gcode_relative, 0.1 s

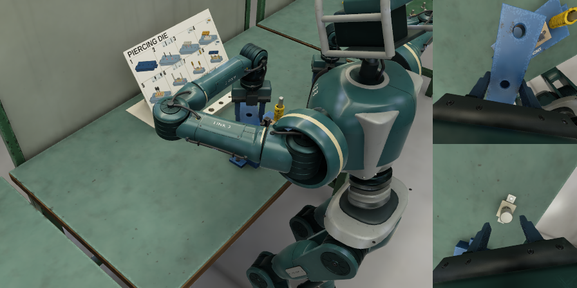R 288 -360 914, 0 0 -100, -81 -58 0, 62. L 326 45 1002, 0 1 -100, -75 -66 -1, 58. Base. Camera -256 884 1834, 47 -56 -68, -76 -65 0

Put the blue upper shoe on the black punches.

T2 G91 G1 X-7.4 Y-21.7 Z3.3 A0.0 B-0.1 C-7.9 S48.8
